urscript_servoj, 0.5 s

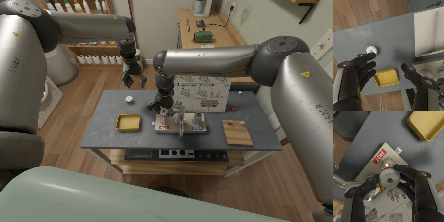R joints 100 -7 -111 76 -68 12 118, 523 105 125, 4 4 -100, 55 83 5, 41, tips 0 -27 145, 23 20 145, 0 31 147, -23 22 145. L joints 108 27 -130 67 -66 26 -146, 660 297 165, 1 0 -100, -11 -99 0, 58, tips 0 39 145, 23 -37 146, 0 -37 147, -23 -37 146. Torso joints 759. Base. Head 11 53. Camera 129 16 677, 59 11 -80, 19 -98 0
servoj([1.7370, -0.1241, -1.9425, 1.3290, -1.1822, 0.2167, 2.0592]) # right
rq_move(172) # right
set_thumb([0.000, -0.027, 0.145]) # right
set_index([0.023, 0.020, 0.145]) # right
set_middle([0.000, 0.031, 0.147]) # right
set_ring([-0.023, 0.022, 0.145]) # right
servoj([1.8875, 0.4768, -2.2640, 1.1675, -1.1540, 0.4591, -2.5535]) # left
rq_move(138) # left
set_thumb([0.000, 0.039, 0.145]) # left
set_index([0.023, -0.037, 0.146]) # left
set_middle([0.000, -0.037, 0.147]) # left
set_ring([-0.023, -0.037, 0.146]) # left
set_torso([0.759])
set_base([0.000, 0.000, 0.0000])
set_head([0.1926, 0.9260])

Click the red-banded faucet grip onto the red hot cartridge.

servoj([1.7178, -0.1298, -1.9533, 1.3142, -1.1720, 0.2073, 2.0519]) # right
rq_move(203) # right
set_thumb([0.000, 0.003, 0.133]) # right
set_index([0.023, 0.010, 0.142]) # right
set_middle([0.000, 0.004, 0.139]) # right
set_ring([-0.023, 0.008, 0.140]) # right
servoj([1.8847, 0.4727, -2.2661, 1.1585, -1.1535, 0.4636, -2.5571]) # left
rq_move(137) # left
set_base([0.000, 0.000, 0.0001])
